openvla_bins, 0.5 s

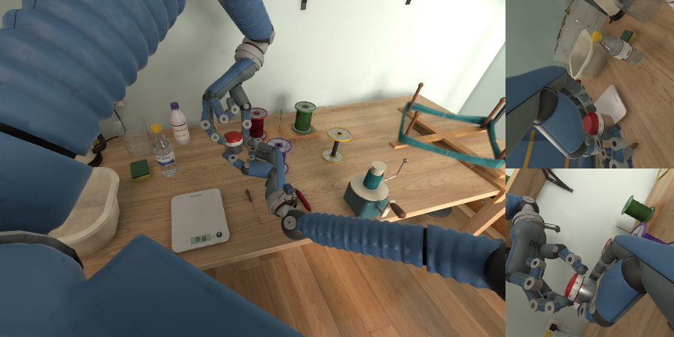R -55 -66 775, -88 -41 25, 47 -59 65, 33, tips 26 33 198, 27 114 200, 11 72 101, -19 69 90. L -69 -108 746, 18 96 22, 94 -24 26, 53, tips 27 -31 198, 41 -111 200, 12 -109 200, -19 -69 90. Head 30 42. Camera 645, 0 -74 -68

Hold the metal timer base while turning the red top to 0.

128 128 128 128 128 128 31 128 128 128 128 128 128 128 128 128 128 128 128 128 128 129 128 112 114 64 128 128 128 128 128 128 128 128 128 128 128 128 128 128
